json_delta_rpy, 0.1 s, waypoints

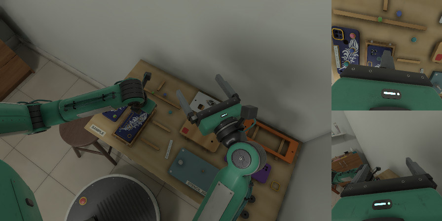R 585 117 347, 14 99 -7, 99 -15 -4, 110. L 480 276 46, 19 8 -98, 40 -92 1, 0. Base. Camera 365 -61 804, 21 34 -91, 84 -55 -1

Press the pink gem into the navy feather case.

{"right": {"position": {"x": -0.3, "y": 0.1, "z": 0.3}, "rotation": {"roll": 0.1, "pitch": -0.1, "yaw": 0.0}}, "left": {"position": {"x": -1.2, "y": -1.1, "z": -1.6}, "rotation": {"roll": -1.8, "pitch": 3.7, "yaw": -0.4}}, "base": {"forward": -0.1, "left": -0.4, "turn_left": 0.0}}
